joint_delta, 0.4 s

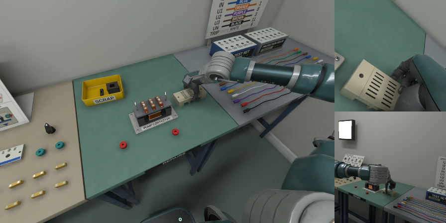R joints 103 73 -112 115 -117 50 -134, 529 -269 31, 0 0 -100, 99 12 0, 34, tips 15 13 124, 15 80 125, 6 43 72, -10 40 64, -21 39 58. Torso joints 648. Base. Camera 124 -29 483, 59 -19 -78, -32 -95 0

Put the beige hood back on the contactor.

R502500502500503502498484t501522497i502479496m500500495r500500495l501501496 B500500500
